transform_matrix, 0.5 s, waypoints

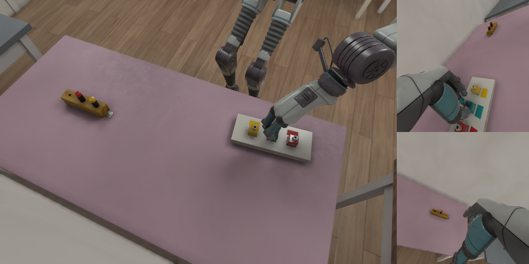R 624 -309 410, 0 0 -100, 100 0 0, 119, tips 21 -14 152, 30 130 154, 6 130 155. L 631 382 84, -1 0 -100, -92 39 0, 27, tips 22 -34 153, 33 -82 154, 9 -82 154. Camera 1023 396 648, -37 -29 -88, -60 80 -1
right matrix: 0.000 1.000 0.000 0.624 1.000 0.000 0.000 -0.309 0.000 0.000 -1.000 0.410; gripper: 0.119; thumb: 0.021 -0.014 0.152; index: 0.030 0.130 0.154; middle: 0.006 0.130 0.155
left matrix: -0.389 -0.921 -0.006 0.631 -0.921 0.389 -0.005 0.382 0.007 0.004 -1.000 0.084; gripper: 0.027; thumb: 0.022 -0.034 0.153; index: 0.033 -0.082 0.154; middle: 0.009 -0.082 0.154

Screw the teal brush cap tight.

right matrix: 0.000 1.000 0.000 0.625 1.000 0.000 0.000 -0.309 0.000 0.000 -1.000 0.409
left matrix: 0.313 -0.950 0.000 0.632 -0.950 -0.313 -0.002 0.379 0.002 0.000 -1.000 0.085
